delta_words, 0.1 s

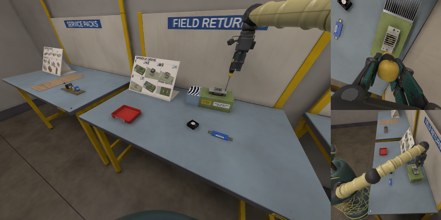R 413 193 698, 0 100 1, 32 0 95, 31. Base. Camera 476, 0 59 81, 100 0 0

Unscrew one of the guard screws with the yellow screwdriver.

R right 2 down 4 away 5 ccw 27 close 13 B500500500
